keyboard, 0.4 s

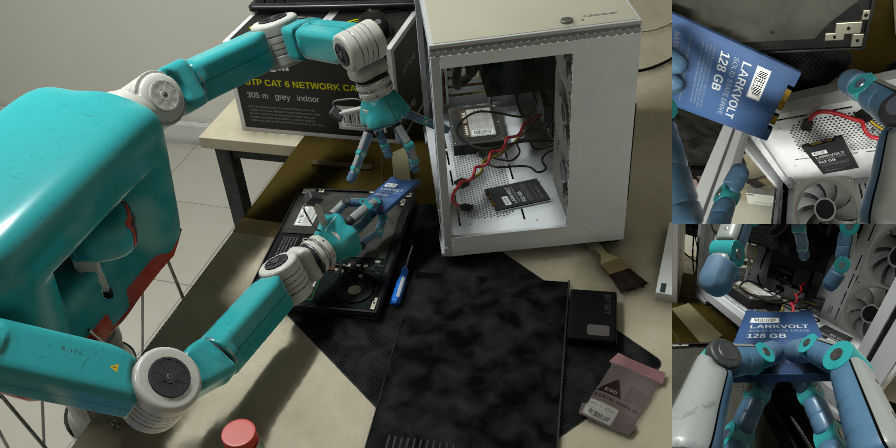R -46 834 1165, 70 -6 71, 64 49 -59, 7, tips 0 -10 122, 10 0 122, 0 10 122, -10 0 122. L 6 790 1239, 22 96 -16, -41 24 88, 88, tips 0 54 123, 96 0 108, 0 -48 123, -96 0 108. Camera 936, -8 59 80, 99 14 0

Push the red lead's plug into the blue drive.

R> x7 index 0 0 -1 ring -1 1 1 L> d18 f3 w14 k4 q15 j3 x29 thumb 0 -10 -1 middle 0 15 -12
